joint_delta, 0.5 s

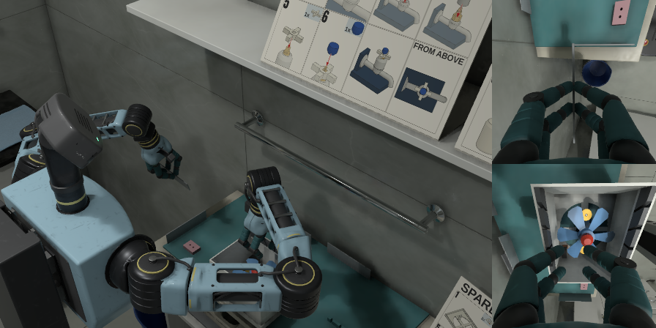R joints 83 51 -82 114 -91 89 61, 434 -152 153, 1 11 -99, -100 -2 -1, 26, tips 18 -21 131, 19 21 131, -19 21 131, -19 -21 131. L joints 56 63 -49 129 68 -96 56, 447 234 181, 33 -1 -94, -94 1 -33, 0, tips 19 6 131, 19 -7 130, -19 -7 130, -19 7 130. Torso joints 682. Camera -334 -983 1264, 53 60 -60, 72 -69 -5

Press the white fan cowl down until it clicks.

R482546514558523473511499t500500500i500500500m500500500r500500500 L500499500499499500500500t500487494i500522487m500520489r500478487
